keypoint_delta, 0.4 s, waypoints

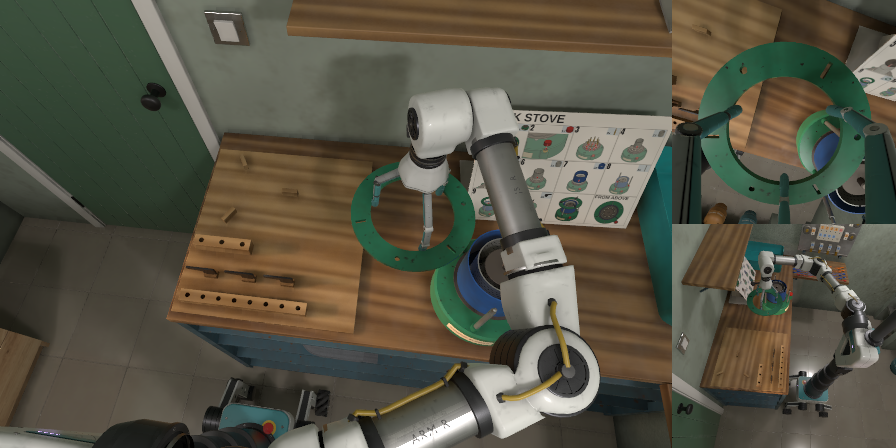R 125 776 411, 0 100 1, 94 1 -34, 144, tips 0 -78 201, 68 40 201, -67 39 202. Base. Camera 1893, -4 89 45, 100 4 0

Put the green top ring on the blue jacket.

R614488445476501521525500477t500470491i542524480m457525480 B500500500
